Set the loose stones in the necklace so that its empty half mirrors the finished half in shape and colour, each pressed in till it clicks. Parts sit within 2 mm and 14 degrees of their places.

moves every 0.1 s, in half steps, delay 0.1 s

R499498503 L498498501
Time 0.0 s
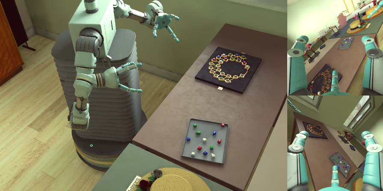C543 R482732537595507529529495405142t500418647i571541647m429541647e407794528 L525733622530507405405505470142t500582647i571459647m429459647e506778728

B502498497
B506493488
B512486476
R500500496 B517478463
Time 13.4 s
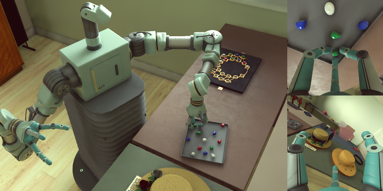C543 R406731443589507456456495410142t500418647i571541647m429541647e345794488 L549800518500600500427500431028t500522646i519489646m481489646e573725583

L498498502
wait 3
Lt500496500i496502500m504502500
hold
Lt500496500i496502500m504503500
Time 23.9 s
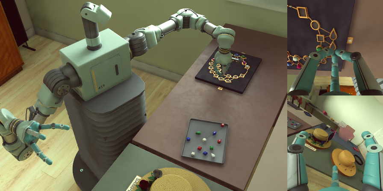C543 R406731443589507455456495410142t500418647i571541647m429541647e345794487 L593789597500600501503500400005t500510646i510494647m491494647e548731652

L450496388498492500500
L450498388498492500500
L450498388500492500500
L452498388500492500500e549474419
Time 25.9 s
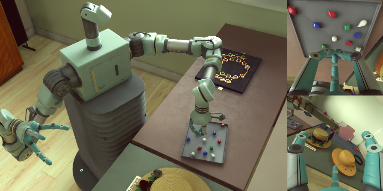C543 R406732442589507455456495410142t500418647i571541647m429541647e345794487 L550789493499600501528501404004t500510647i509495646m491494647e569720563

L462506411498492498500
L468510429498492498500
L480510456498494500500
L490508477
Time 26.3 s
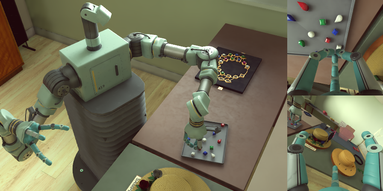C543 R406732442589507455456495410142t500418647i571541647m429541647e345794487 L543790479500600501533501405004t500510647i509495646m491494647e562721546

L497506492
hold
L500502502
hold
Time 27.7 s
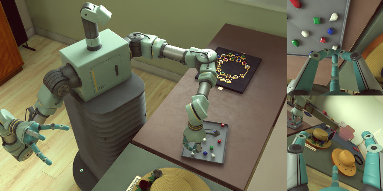C543 R406732442589507456456495410142t500418647i571541647m429541647e345794487 L542792475500600500534500406004t500510647i509495646m491494647e561723543

L500520504
L500524504
L500522504
L500520504
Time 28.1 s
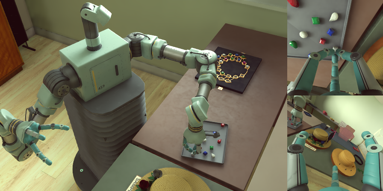C543 R406732442589507456456495410142t500418647i571541647m429541647e345794487 L542795475500600500534500406004t500510647i509495646m491494647e561725543

L499510508
L499502514
L498498524
L499498530
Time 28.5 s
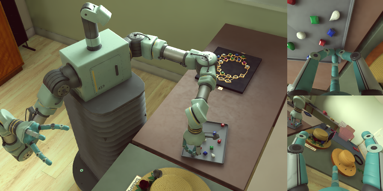C543 R406732442589507456456495410142t500418647i571541647m429541647e345794487 L542798476500600500534500406004t500510647i509495646m491494647e561727543

L498498528t500501500
L498498522
L499496514
L499492506
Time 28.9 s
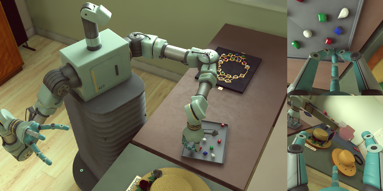C543 R406732442589507456456495410142t500418647i571541647m429541647e345794487 L542798481500600500534500406004t500510647i509495646m491494647e563727547

hold
hold
hold
Lt500504500i504498500m496498499
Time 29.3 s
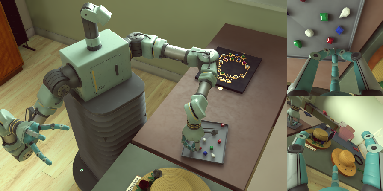C543 R406732442589507456456495410142t500418647i571541647m429541647e345794487 L542797481500600500534500406005t500511647i509495646m491494647e563726547

Lt500510500i509494500m491495499
Lm491495500
hold
hold
hold
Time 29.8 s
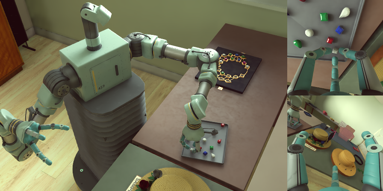C543 R406732442589507456456495410142t500418647i571541647m429541647e345794487 L542797481500600500534500406023t500520647i517490646m483490646e563726547

L500498504i501500500
L500504504
L500510502
L500516502
L500514502
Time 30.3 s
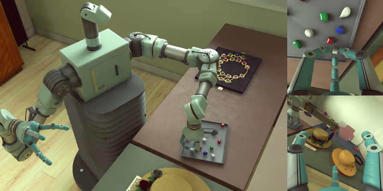C543 R406732442589507456456495410142t500418647i571541647m429541647e345794487 L542798482500600500534500406025t500521647i518489646m482489647e563727547

L500510502
hold
hold
hold
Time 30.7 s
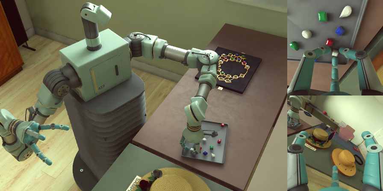C543 R406732442589507456456495410142t500418647i571541647m429541647e345794487 L542800481500600500534500406025t500521647i518489646m482489647e563728547

hold
Lt500496500i497502500m503503500
Lt500495500i496502500m504503500
Lt500495500i496502500m504503500
Lt500495500i496502500m504502500
Lt500495500i496502500m504502500
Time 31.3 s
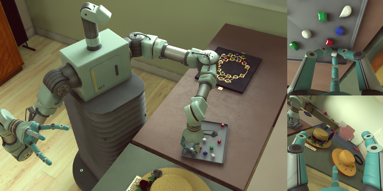C543 R406732442589507456456495410142t500418647i571541647m429541647e345794487 L542800481500600500534500406018t500516647i515491646m485492647e563728547

Lt500499499i499501499m502501499
Lt500496498i495504497m506504497
Lt500494496i492505495m509505495
L500498504m508505496
L500492504
L500482504m507504496
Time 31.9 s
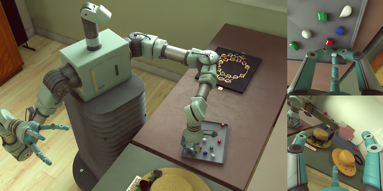C543 R406732442589507456456495410142t500418647i571541647m429541647e345794487 L542800481500600500534500406014t500514646i513492646m487493646e563728547

L503468506
L505458512
L517452529498502500500
L530454548
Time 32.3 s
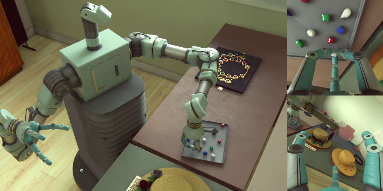C543 R406732442589507456456495410142t500418647i571541647m429541647e345794487 L542796482500600500534500406014t500514646i513492646m487493646e564725548

L549462572500504500500
L560472587
L567482598
L567492602500502500500
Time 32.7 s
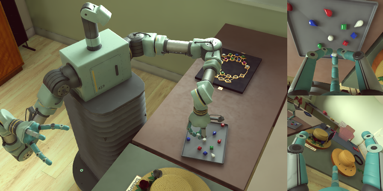C543 R406732442589507456456495410142t500418647i571541647m429541647e345794487 L551789495500600500532500405014t500514646i513492646m487493646e569721560

L567496604
L567498604500504500500
L569498604
L569498604
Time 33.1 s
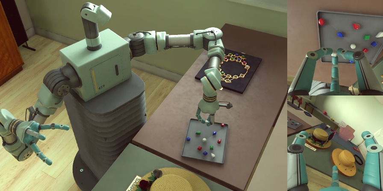C543 R406731443589507456456495410142t500418647i571541647m429541647e345794487 L563788514500600499530499405014t500514646i513492646m487493646e573720581

L569496602502502500500e497494599
L567496602
L567498602502504498500
L568498604
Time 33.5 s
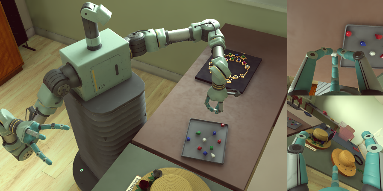C543 R406731443589507456456495410142t500418647i571541647m429541647e345794488 L576788533500600500529500404014t500514646i513492646m487493646e573719600

L567498604
L567498602500502500500
L569498602
L569496602500502500500
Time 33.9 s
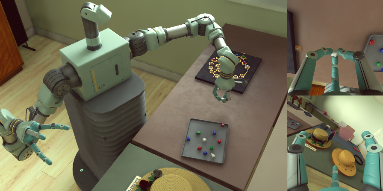C543 R406731443589507456456495410142t500418647i571541647m429541647e345794488 L589788551500600500527500404014t500514646i513492646m487493646e569721617

L567496602500502500500
L567498602
L567498602502504498500
L569498602
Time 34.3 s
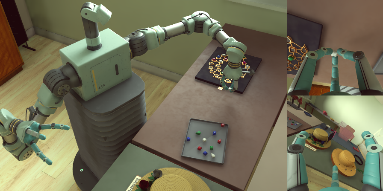C543 R406731443589507456456495410142t500418647i571541647m429541647e345794488 L602788570500600499526500404014t500514646i513492646m487493646e565724628

L567498600
L567498602500502500500
L567502600
L565508597500504500500
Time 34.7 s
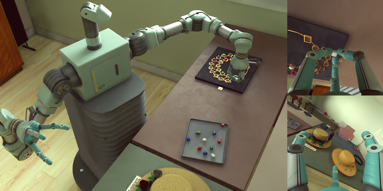C543 R406731443589507456456495410142t500418647i571541647m429541647e345794488 L614788589500600500525500403014t500514646i513492646m487493646e562725634

L556514583
L542516567
L528516542502502498500
L514516523
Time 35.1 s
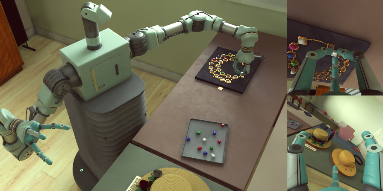C543 R406731443589507456456495410142t500418647i571541647m429541647e345794488 L625791603500600500523500403014t500514646i513492646m487493646e562726634

L505512510
L500508504
hold
hold
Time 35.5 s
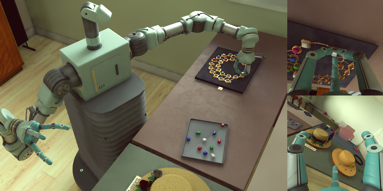C543 R406731443589507456456495410142t500418647i571541647m429541647e345794488 L626794605500600500522500403014t500514646i513492646m487493646e562726634

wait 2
Li493505497m506505497
L496496498
L494494499
hold
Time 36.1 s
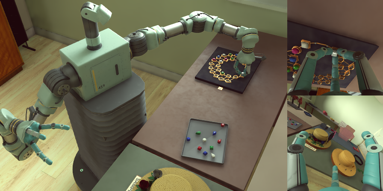C543 R406731443589507456456495410142t500418647i571541647m429541647e345794488 L626794605500600500523500403014t500515646i513492646m487493646e562726634

hold
hold
L498502500498502500500
L496506500498504500500
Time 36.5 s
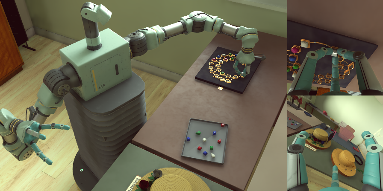C543 R406731443589507456456495410142t500418647i571541647m429541647e345794488 L626794605500600500523500403014t500515646i513492646m487493646e562726634

L496508500
L496504500
L498502500
L498502500
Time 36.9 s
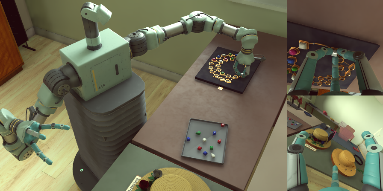C543 R406731443589507456456495410142t500418647i571541647m429541647e345794488 L625796605500600500521499402014t500515646i513492646m487493646e562727634

hold
hold
Lt500496498i496504497m506503497
L496500500t500499499i499501499m502501499
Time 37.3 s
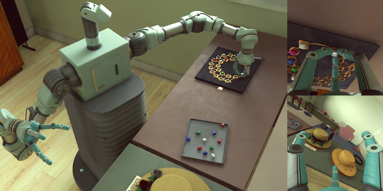C543 R406731443589507456456495410142t500418647i571541647m429541647e345794488 L625796605501600500521499402014t500515646i513492646m486493646e562727634

Lt500501500i501500500m499500500
L496498500t500502500i502499501m498499500
Lt500503500i503498501m497498500
L498496500
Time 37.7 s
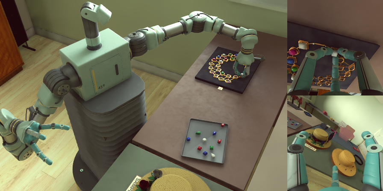C543 R406731443589507456456495410142t500418647i571541647m429541647e345794488 L625796605500600500521500402016t500517646i514492645m485493646e562727634

hold
L498494500
L498490500
L498484500t500501500i501500500m500499500
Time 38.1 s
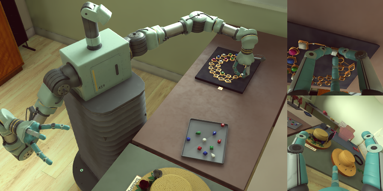C543 R406731443589507456456495410142t500418647i571541647m429541647e345794488 L625796605500600500521500402022t500519646i516490646m483491646e562727634

L498478500
L498474500
hold
hold
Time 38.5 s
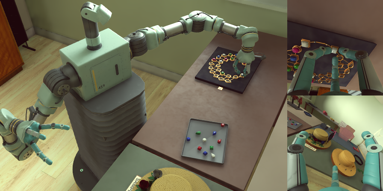C543 R406731443589507455456495410142t500418647i571541647m429541647e345794488 L625793605500600499521499402023t500520646i517490646m483490646e562726634

hold
L498498502t500497500i497502500m503502500
L496498504t500496500i496502500m504502500
Lt500496500m504502500
L496500502t500496500i496502500m504502500
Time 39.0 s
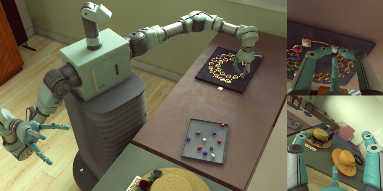C543 R406731443589507456456495410142t500418647i571541647m429541647e345794488 L625792605500600499521499402017t500517646i514492646m486492647e562726634

Lt500496500i496502500m504502500
L498500500t500496500i496502500m504502500
L498500500502500500500t500496500i496502500m504503500
L498504502t500496500i496502500m504503500
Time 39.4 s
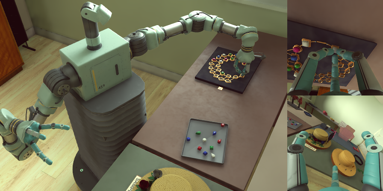C543 R406731443589507456456495410142t500418647i571541647m429541647e345794488 L625793605500600500521500402007t500512646i510494646m490494647e561726635

L498510500t500496500i496503500m504503500
L498516502t500496500i496503500m505503500
L498520500i500501500m501500500
L498528500t500495497i492505495m509505495
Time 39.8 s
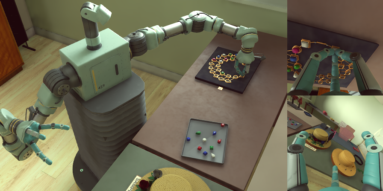C543 R406731443589507456456495410142t500418647i571541647m429541647e345794488 L625794605500600500521500402003t500509647i509494648m492495648e562727634

L498526502
hold
hold
hold
L498508504t500498499i495504498m504503498
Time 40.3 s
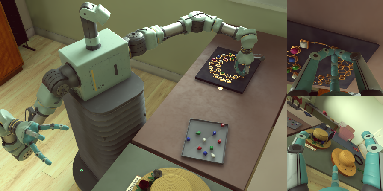C543 R405732442589507456456495410142t500418647i571541647m429541647e345794488 L625795605501600500521500402004t500509646i509493647m493494647e562727634

L498498504t500500501i499500500m501500500
L498492502t500501500i501499500m499499500
L498488500
L496482496
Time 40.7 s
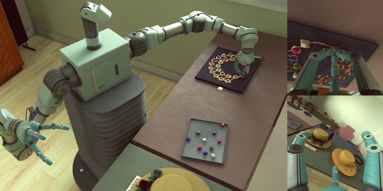C543 R406731443589507455456495410142t500418647i571541647m429541647e345794488 L625794605500600501521501402005t500509646i510493648m492493648e562727634

L493476489m499500500
L483472469498498500500i499501500m498500500
L473472448498496500500i499502499m499501499
L459476421500494500500
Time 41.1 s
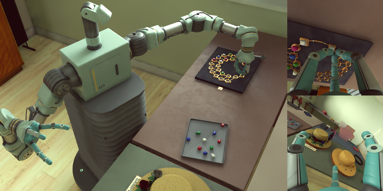C543 R406731443589507455456495410142t500418647i571541647m429541647e345794488 L624791602500600500521500402006t500510646i510493648m491493647e562726634

L451482402500494500500
L444488389500494500500
L442492385500494500500
L441496383
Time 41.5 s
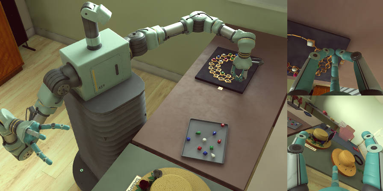C543 R406731443589507455456495410142t500418647i571541647m429541647e345794488 L615788584500600500525500403005t500510646i509494647m491494646e563725632

L441496383500496500500
L441498383500494500500e525488438
L441496383498494500500e526486431
L442496385498494500500
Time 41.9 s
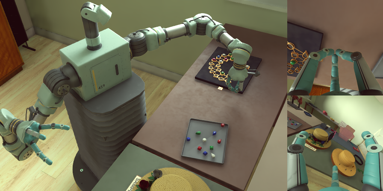C543 R406731443589507455456495410142t500418647i571541647m429541647e345794488 L605788562500600501528501404005t500510646i509494647m491494646e567724623

L440496385
L440498385500494500500
L442498385
L444500387500494500500
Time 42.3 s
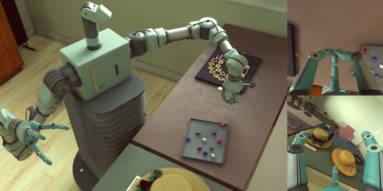C543 R406731443589507455456495410142t500418647i571541647m429541647e345794488 L594788541500600500532500405005t500510646i509494647m491494646e571722609

L444504393498494502500
L451508406
L461508425498496500500
L476510452
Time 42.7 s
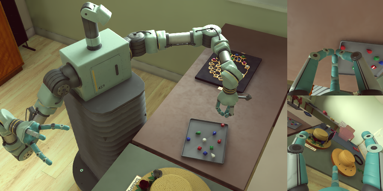C543 R406732442589507455456495410142t500418647i571541647m429541647e345794488 L585789522500600500534500406005t500510646i509494647m491494646e573723593

L486508473500496500500
L493506491500498500500
L498504498
hold
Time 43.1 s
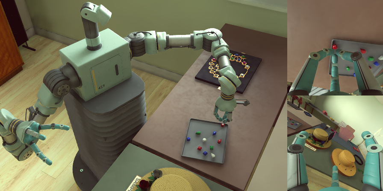C543 R406731443589507456456495410142t500418647i571541647m429541647e345794488 L582791517500600500536500407005t500510646i509494647m491494646e573724586

hold
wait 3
L500498504
hold
hold
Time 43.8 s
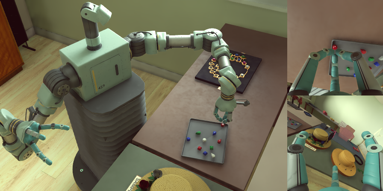C543 R406731443589507456456495410142t500418647i571541647m429541647e345794488 L583792517500600500536500407005t500510646i509494647m491494646e573724586

hold
L498504502
L500512502
L500520504
L500524502
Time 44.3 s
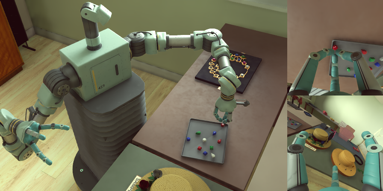C543 R406731443589507456456495410142t500418647i571541647m429541647e345794488 L583793517500600500536500407005t500510646i509494647m491494646e573725586

L498524502
L498518500
L496510496
L491502491
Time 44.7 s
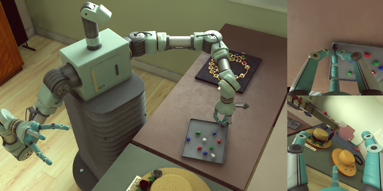C543 R406731443589507456456495410142t500418647i571541647m429541647e345794488 L583797517500600500536500407005t500510646i509494647m491494646e573727586

L484498483
L480498478t500501501i500501500
L480498478
L482498483
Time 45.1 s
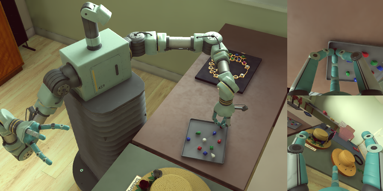C543 R406731443589507456456495410142t500418647i571541647m429541647e345794488 L581798514500600500536500407005t500510646i509494647m491494646e573728584

L489494491
L496492498
hold
hold
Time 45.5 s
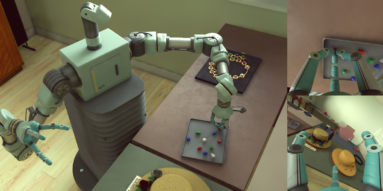C543 R406732442589507456456495410142t500418647i571541647m429541647e345794488 L578797512500600500536500407005t500511647i509495647m491494646e573728581

hold
Lt500504500i503498500m496498500
Lt500510500i508495500m491496500
Li508495500
hold
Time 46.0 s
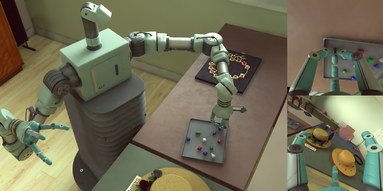C543 R406731443589507456456495410142t500418647i571541647m429541647e345794488 L579797512500600500536500407012t500515647i512493646m488493646e573727581

hold
hold
hold
L498504502
L498510502
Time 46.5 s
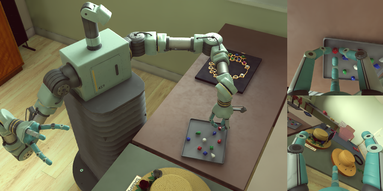C543 R406731443589507456456495410142t500418647i571541647m429541647e345794488 L579797512500600500536500407024t500521647i518490647m483490646e573727581

L498514502
L500514500
hold
hold
